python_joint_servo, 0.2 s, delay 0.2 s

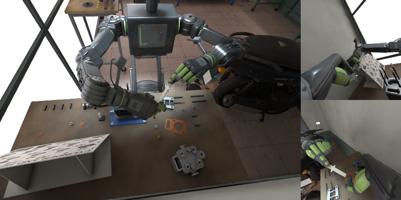R joints 91 20 -58 46 118 -83 3, 578 -37 1066, -49 55 -67, 73 69 3, 12, tips 18 28 106, 17 66 108, 6 44 74, -10 40 66, -22 39 60. L joints 84 47 -65 105 100 -26 4, 520 24 1104, 26 -72 -64, -46 49 -74, 0, tips 15 -38 124, 17 -52 126, 6 -45 62, -10 -43 56, -22 -42 51. Torso joints 298. Base. Camera 856 -108 1498, -55 9 -83, 11 99 3
right.servo_j([1.597, 0.341, -1.014, 0.806, 2.068, -1.444, 0.053])
right.gripper.move(0.012)
right.move_thumb(0.018, 0.028, 0.106)
right.move_index(0.017, 0.066, 0.108)
right.move_middle(0.006, 0.044, 0.074)
right.move_ring(-0.010, 0.040, 0.066)
right.move_little(-0.022, 0.039, 0.060)
left.servo_j([1.472, 0.829, -1.126, 1.838, 1.752, -0.446, 0.074])
left.gripper.move(0.000)
left.move_thumb(0.015, -0.038, 0.124)
left.move_index(0.017, -0.052, 0.126)
left.move_middle(0.006, -0.045, 0.062)
left.move_ring(-0.010, -0.043, 0.056)
left.move_little(-0.022, -0.042, 0.051)
torso.move(0.298)
base.move(0.000, 0.000, 0.000)

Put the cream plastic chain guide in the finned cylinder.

right.servo_j([1.626, 0.314, -1.011, 0.723, 2.068, -1.481, 0.019])
right.gripper.move(0.011)
right.move_thumb(0.018, 0.029, 0.106)
right.move_ring(-0.010, 0.041, 0.066)
right.move_little(-0.021, 0.039, 0.059)
left.move_thumb(0.017, -0.051, 0.120)
left.move_index(0.019, -0.039, 0.121)
base.move(0.000, 0.000, 0.001)
